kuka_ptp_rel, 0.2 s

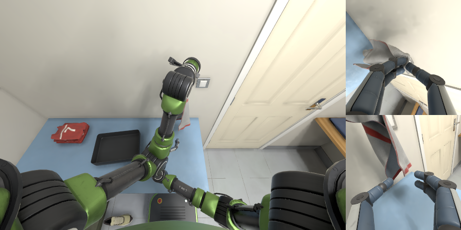R joints -61 -6 87 -99 -57 -149, 463 3 1073, 83 -53 -17, -56 -79 -25, 44, tips 0 -30 144, 12 31 146, -12 31 146. L joints -37 31 126 -14 -74 163, 599 -68 1461, 74 -6 -67, 54 -55 64, 0, tips 0 12 144, 12 -3 146, -12 -3 146. Torso joints 824. Base. Head 0 54. Camera 106 0 1820, 59 0 -81, 0 -100 0

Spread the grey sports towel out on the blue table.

R: PTP_REL {A1 3.45, A2 0.33, A3 -1.55, A4 -1.96, A5 3.12, A6 2.23}
R: GRIP(33.4)
R: SET_thumb({thumb_x 0.0, thumb_y 2.4, thumb_z -0.3})
R: SET_index({index_x 0.0, index_y -2.0, index_z -0.2})
R: SET_middle({middle_x 0.0, middle_y -2.0, middle_z -0.2})
